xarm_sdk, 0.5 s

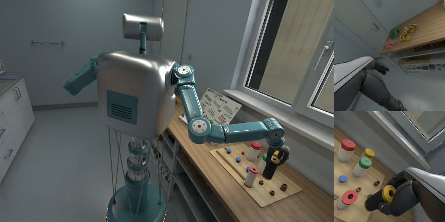R -23 -732 225, -1 0 -100, 59 -81 0, 34, tips 15 22 124, 24 71 125, 6 70 125. L 329 482 281, 0 0 -100, -100 0 0, 96, tips 15 12 123, 21 -106 124, 4 -106 125. Base. Camera -800 -471 741, 85 31 -43, 38 -92 8
right.set_servo_cartesian([-23.3, -731.7, 224.5, -179.9, 0.6, 36.0])
right.set_gripper_position(303)
right.move_thumb(15.4, 21.6, 124.4)
right.move_index(23.8, 71.1, 125.3)
right.move_middle(6.2, 70.5, 125.2)
left.set_servo_cartesian([329.0, 482.0, 281.4, -180.0, 0.0, -90.0])
left.set_gripper_position(850)
left.move_thumb(15.1, 12.0, 123.1)
left.move_index(21.2, -105.6, 124.2)
left.move_middle(4.1, -106.2, 125.3)
base.move(0.0, 0.0, 0.0)

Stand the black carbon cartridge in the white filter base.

right.set_servo_cartesian([66.5, -672.5, 232.1, -180.0, 0.4, 41.0])
right.set_gripper_position(175)
right.move_thumb(16.4, 37.6, 121.3)
right.move_index(22.6, 63.1, 123.4)
right.move_middle(6.1, 64.5, 123.3)
left.set_servo_cartesian([329.0, 482.3, 281.5, -180.0, 0.0, -90.0])
base.move(-0.1, -0.1, 0.0)
